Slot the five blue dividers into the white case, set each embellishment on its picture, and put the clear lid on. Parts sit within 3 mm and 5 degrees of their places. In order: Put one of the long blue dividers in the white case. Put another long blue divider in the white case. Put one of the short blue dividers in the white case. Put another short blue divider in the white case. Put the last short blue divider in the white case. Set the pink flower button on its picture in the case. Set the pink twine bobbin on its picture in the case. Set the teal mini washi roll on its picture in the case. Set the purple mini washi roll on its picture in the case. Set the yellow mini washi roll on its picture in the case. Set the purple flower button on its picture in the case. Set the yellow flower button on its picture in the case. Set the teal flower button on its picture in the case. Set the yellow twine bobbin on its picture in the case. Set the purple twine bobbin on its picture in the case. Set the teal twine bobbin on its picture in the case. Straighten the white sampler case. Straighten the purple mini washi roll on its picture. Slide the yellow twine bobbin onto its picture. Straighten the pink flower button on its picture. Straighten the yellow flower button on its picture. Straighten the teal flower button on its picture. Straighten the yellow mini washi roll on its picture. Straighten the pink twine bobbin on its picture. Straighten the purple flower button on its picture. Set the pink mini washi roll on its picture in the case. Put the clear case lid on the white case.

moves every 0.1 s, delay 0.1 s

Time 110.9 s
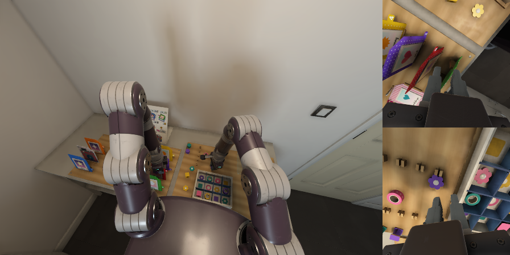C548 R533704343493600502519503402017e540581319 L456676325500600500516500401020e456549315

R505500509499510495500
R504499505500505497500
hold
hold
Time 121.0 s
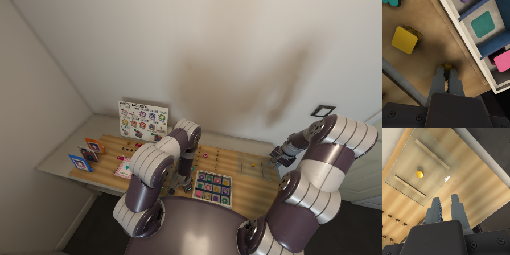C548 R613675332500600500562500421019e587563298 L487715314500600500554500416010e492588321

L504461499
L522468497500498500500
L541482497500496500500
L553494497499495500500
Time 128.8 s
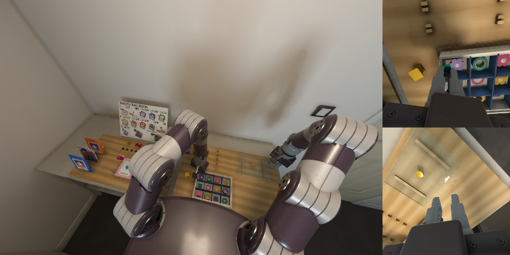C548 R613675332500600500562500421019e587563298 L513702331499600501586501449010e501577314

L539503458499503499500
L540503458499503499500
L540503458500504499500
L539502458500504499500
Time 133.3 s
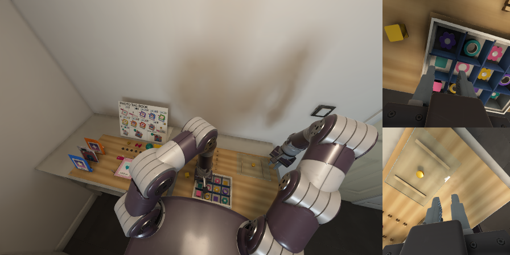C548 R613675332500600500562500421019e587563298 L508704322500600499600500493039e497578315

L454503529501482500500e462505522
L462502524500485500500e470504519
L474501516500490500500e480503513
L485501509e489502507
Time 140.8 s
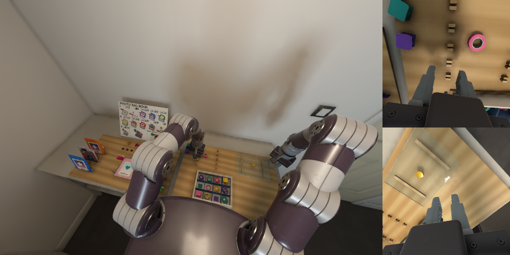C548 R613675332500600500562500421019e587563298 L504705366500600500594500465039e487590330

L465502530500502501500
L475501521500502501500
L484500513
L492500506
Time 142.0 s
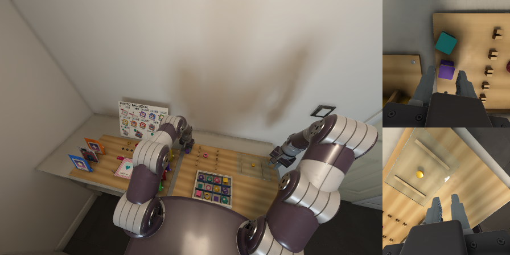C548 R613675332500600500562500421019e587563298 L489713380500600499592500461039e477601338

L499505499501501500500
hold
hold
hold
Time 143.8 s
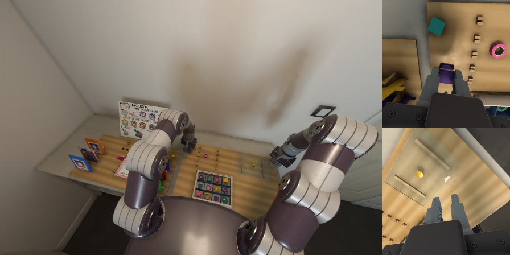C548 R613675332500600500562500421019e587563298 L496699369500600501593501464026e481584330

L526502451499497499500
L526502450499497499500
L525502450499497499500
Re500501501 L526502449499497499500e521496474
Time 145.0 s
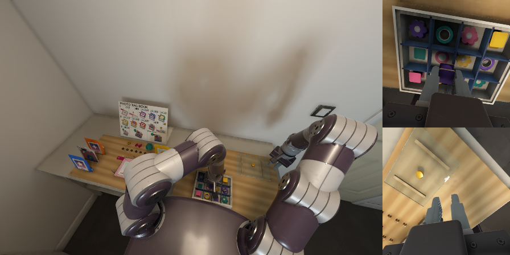C548 R613675332500600500562500421019e587563298 L528701309500600501597501476026e508578297

L515501469
L509501480
L504500490
hold
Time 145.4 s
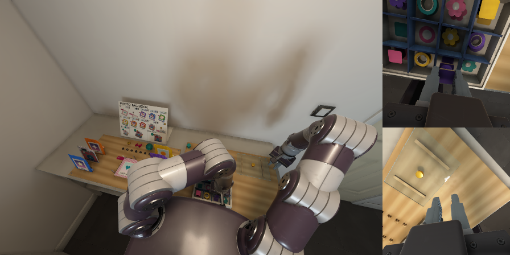C548 R613675332500600500562500421019e587563298 L533702300500600500598500478026e511579291

hold
hold
L500504499500499500500
L500509499
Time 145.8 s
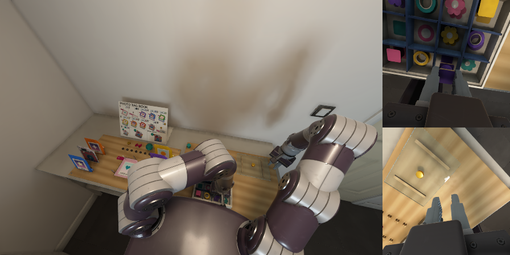C548 R613675332500600500562500421019e587563298 L533703300500600500598500479026e511579291

L500515500
L499519500
L499517500
L499513499
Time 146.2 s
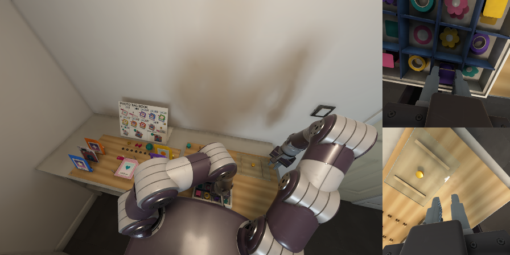C548 R613675332500600500562500421019e587563298 L533710300500600500598500479026e514586292

L499508499
L499504499
hold
hold
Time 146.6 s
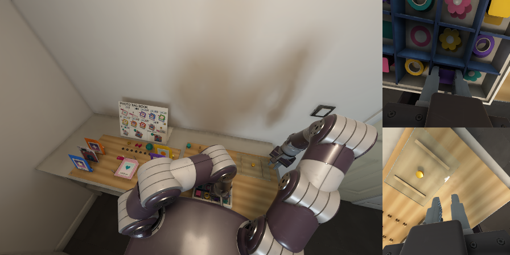C548 R613675332500600500562500421019e587563298 L534712300500600500598500479026e515588292

L499500499500500500510
L499500499500500500503
L499494499
L499484499
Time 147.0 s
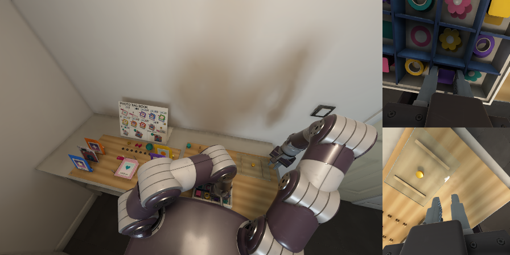C548 R613675332500600500562500421019e587563298 L533712300500600500598500479029e514587292

L497474505500501500510
L492469514500503500500
L486475527500505500500
L480489541501506500500
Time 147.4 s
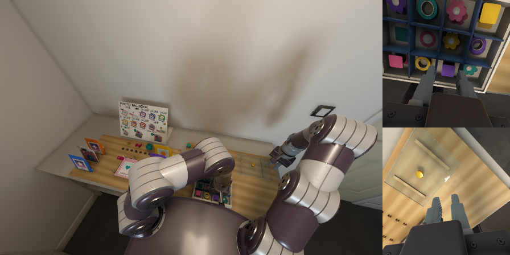C548 R613675333500600500562500421019e587563299 L531701306501600500597499475039e509578295

L476499549501507501500
L475502552501507501500
L475502553501507501500
L474502552501507501500
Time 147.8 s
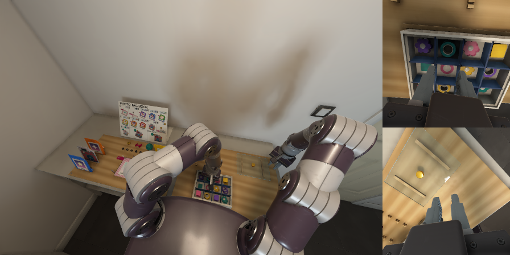C548 R613675332500600500562500421019e587563298 L521701327500600500594500465039e501579308

L475502552501508500500
L475502552501508500500
L475502553501507501500
L475502552501507501500
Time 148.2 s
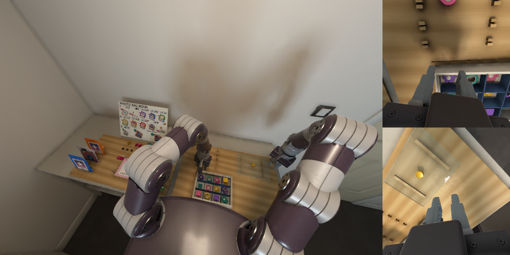C548 R613675332500600500562500421019e587563298 L512702348500600499589499455039e493583321

L474503552501507501500
L474503553501507500500
L474502552501507500500
L475502552501507500500
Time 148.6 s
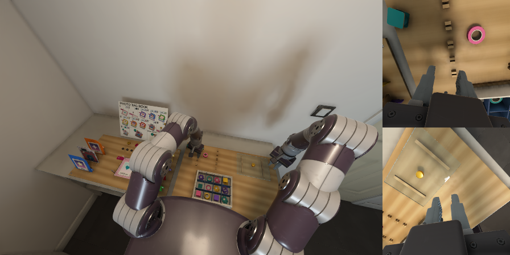C548 R613675332500600500562500421019e587563298 L502703370501600499584499446039e485590331

L476502550501507501500
L477502546502507501500
L481501537502506500500
L487501525501504500500
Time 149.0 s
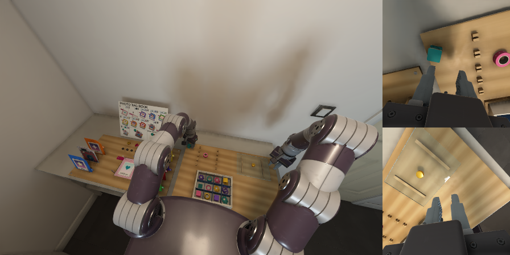C548 R613675332500600500562500421019e587563297 L494704387500600500579500439039e480598338

L492500514
hold
hold
hold
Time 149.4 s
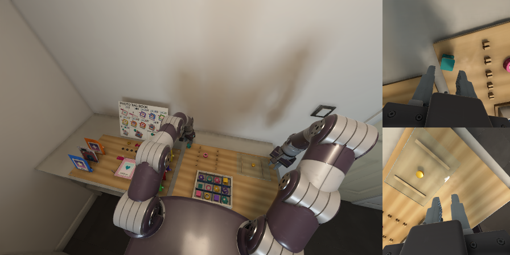C548 R613675332500600500562500421019e587563297 L491704392500600500578500437039e477602341

hold
L500504500
L500509500
L501516499
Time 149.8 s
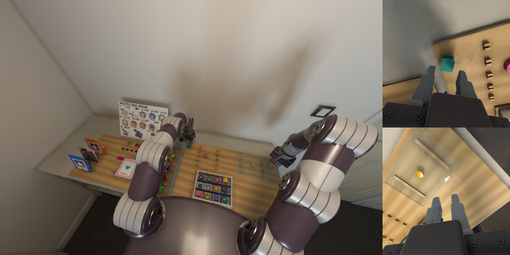C548 R613675332500600500562500421019e587563298 L491706393500600500578500437039e477604341

L501521499500501500500
L500519499
L499513499
L499506499
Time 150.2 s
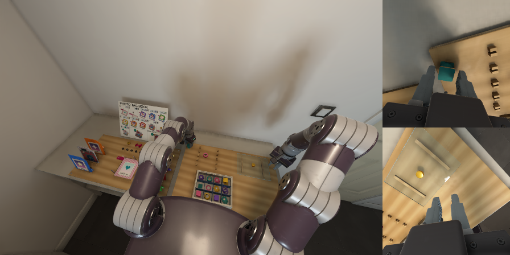C548 R613675332500600500562500421019e587563297 L492713393500600499577500436039e478610341

L499502499
L500500499
L500499499501500500461
hold
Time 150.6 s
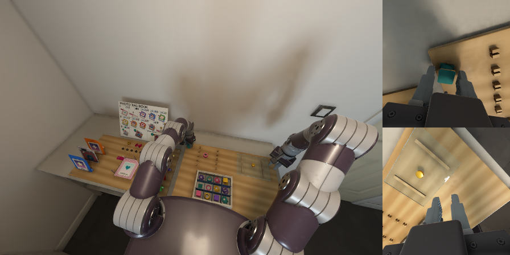C548 R613675332500600500562500421019e587563297 L492715393500600500577500436031e478612342

hold
hold
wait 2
L499493499
L499486499
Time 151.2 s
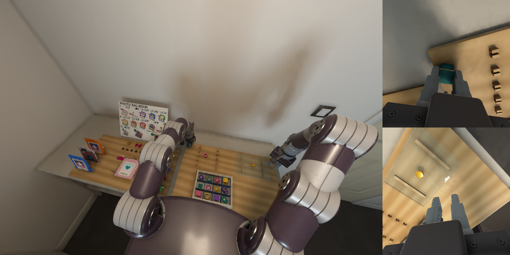C548 R613675332500600500562500421019e587563297 L492714393500600501577501436026e478611341

L499473499
L500463496499499500500
L503463484499496500500
L506471470499493500500
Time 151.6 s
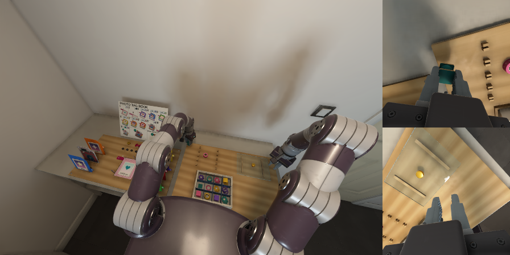C548 R613675332500600500562500421019e587563297 L493701390500600501579500438026e478598339

L509485457499492500500
L512495449499491500500
L512501445499490500500
L512503445499490499500
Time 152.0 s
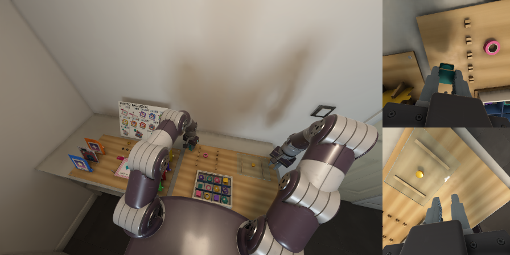C548 R613675332500600500562500421019e587563298 L497698371500600501586501449026e482585331

L512503445499491499500
L513503446499491500500
L513503445499490500500
L513503445499490499500
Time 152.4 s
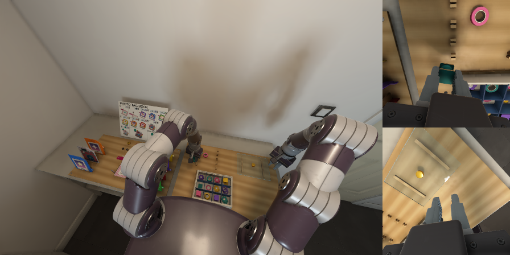C548 R613675332500600500562500421019e587563298 L503699349500600501592501461026e488579321

L512503446499491499500
Re500501501 L512503447499491500500e514495473
L511502450499491500500
L509502455499492499500
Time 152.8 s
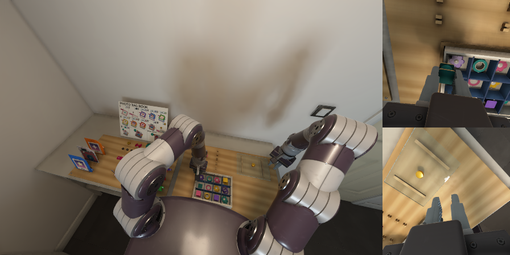C548 R613675332500600500562500421019e587563298 L508700328499600501597501474026e494577310

L506501467499495499500
L504501479499497500500
L502500490
hold
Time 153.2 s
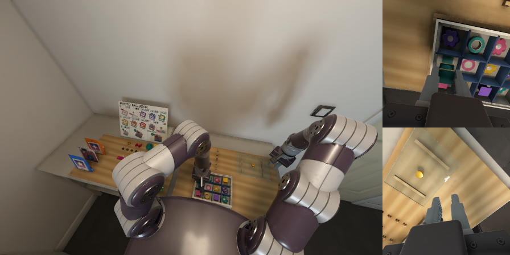C548 R613675332500600500562500421019e587563298 L510701319500600500598500479026e496576306

hold
hold
L500508498
L500517498
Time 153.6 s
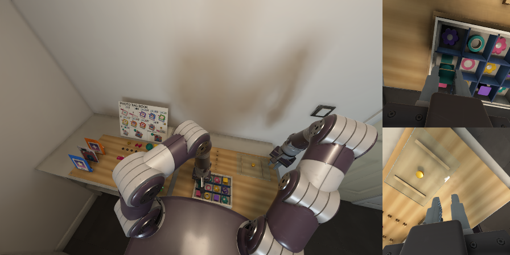C548 R613675332500600500562500421019e587563298 L511701318500600500598500479026e497576305

L500523499
L499522499501500499500
L499518499
L499513499
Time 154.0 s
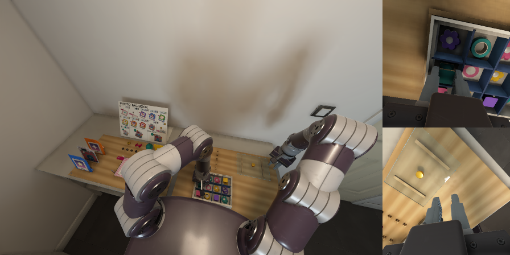C548 R613675332500600500562500421019e587563298 L511710318500600500598500479026e500584308

L499508499
L499504499
hold
hold
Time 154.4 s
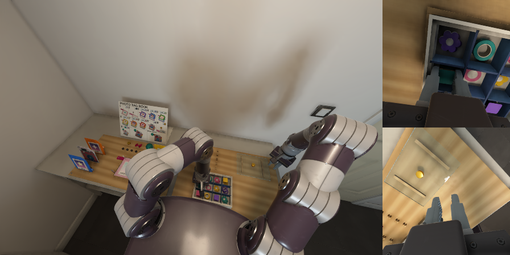C548 R613675332500600500562500421019e587563298 L511713318500600500598500479026e501587309

L498500500499500499500
L498499500499500498500e493501500
L498499499499500498500e495501501
L499499499500500499510e499500501
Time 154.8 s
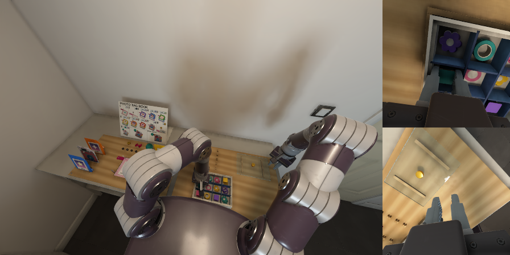C548 R613675332500600500562500421019e587563298 L511713318502600499598498479026e499588308

L499499499500500500500
R499499499
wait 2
L499498499500500500497
L499496499
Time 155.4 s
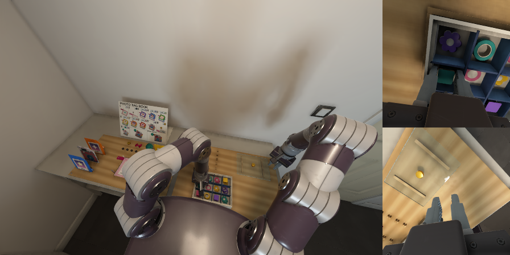C548 R613675332500600500562500421019e587563298 L511713318502600499598497479031e499587308

L499494499
L498494499
hold
hold
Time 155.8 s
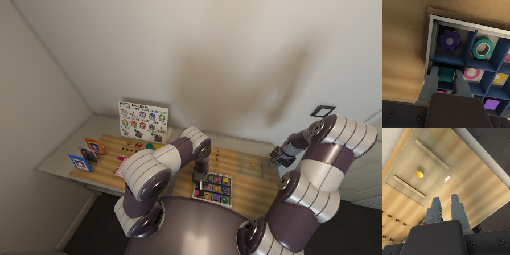C548 R613675332500600500562500421019e587563298 L511711318502600499598497479028e499585308

hold
hold
L499491500
L500483499
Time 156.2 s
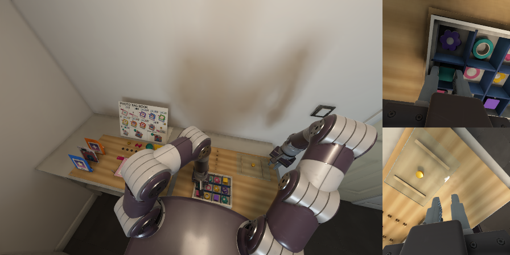C548 R613675332500600500562500421019e587563298 L511710318502600499598498479028e499584308

L508481498
L518483495500500500489
L532489492e520494491
L543496490
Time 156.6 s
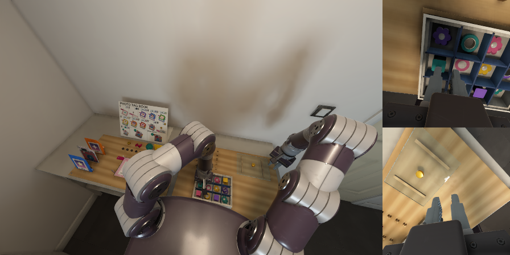C548 R613675332500600500562500421019e587563298 L518704317502600499598498479017e504578306

L548499488500500501500
L549499488
L549499488
L548499488
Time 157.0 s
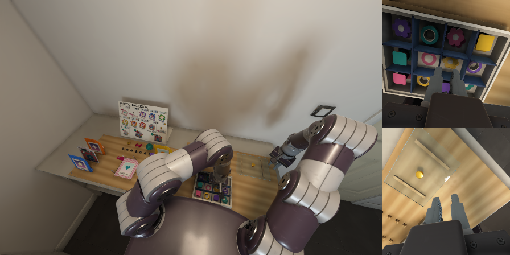C548 R613675332500600500562500421019e587563298 L536703313500600500598500479017e512580301

L544499489500500500500
L538499491
L527499493
L516499496
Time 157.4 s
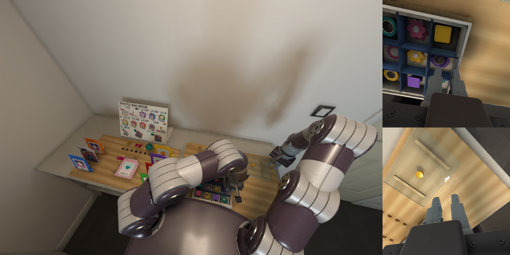C548 R613675332500600500562500421019e587563298 L553703309499600500598501479017e520585295

L507499498
hold
L499499499
hold
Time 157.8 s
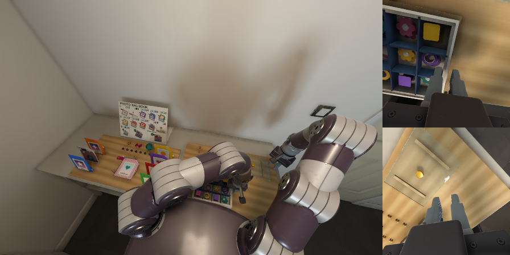C548 R613675332500600500562500421019e587563298 L556703308500600500598500479017e521587294

L499500499
L499505499
L498510500
L499514500
L499515500
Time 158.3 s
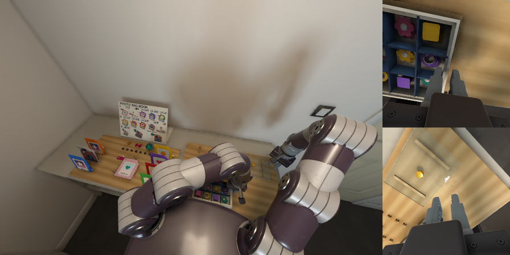C548 R613675332500600500562500421019e587563298 L556706309500600500598500479017e522590295

L499511499
L499505499
L499502499
hold
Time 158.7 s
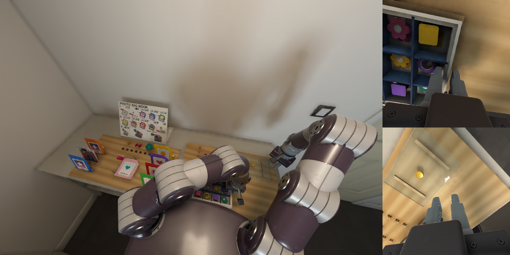C548 R613675332500600500562500421019e587563298 L556711308500600500598500479017e523593295

hold
L499499499500500500483
hold
hold
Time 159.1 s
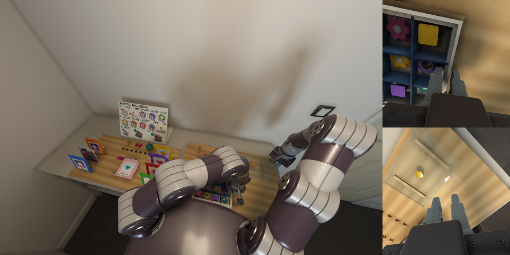C548 R613675332500600500562500421019e587563298 L556711308500600500598500479008e523593295

hold
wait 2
L498499500
L497499500
L497500500
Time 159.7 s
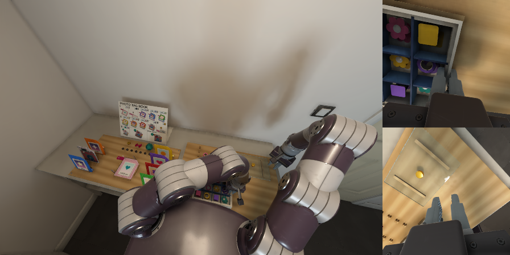C548 R613675332500600500562500421019e587563298 L556711309500600500598500479009e523593295

L498501499
L499502499
L499504499
L499505499
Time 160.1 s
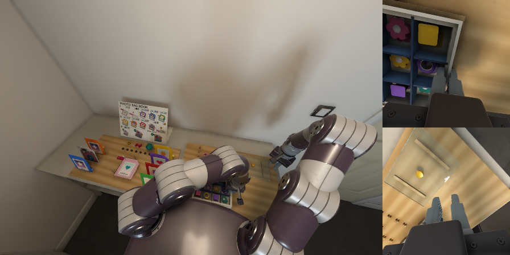C548 R613675332500600500562500421019e587563298 L556711309500600500598500479009e524593295

L499506499
hold
L499507499
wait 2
L499504499
L498501499
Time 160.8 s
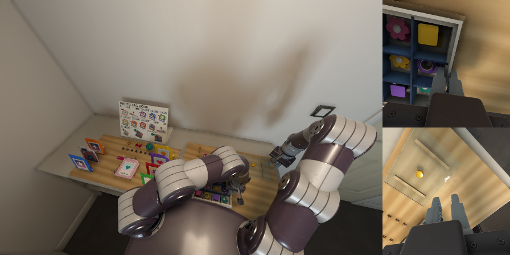C548 R613675333500600500562500421019e588563299 L557711309500600500598500479009e524593296

L498499499
L498498499
hold
L497498498
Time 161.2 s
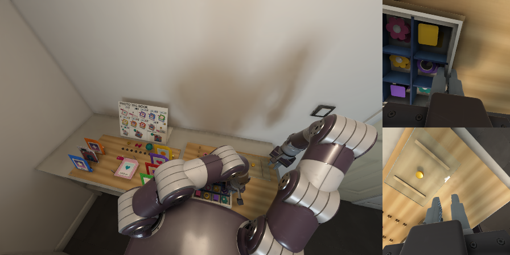C548 R613675332500600500562500421019e587563298 L556711308500600500598499479009e523593295

hold
hold
L499500499
L500501499
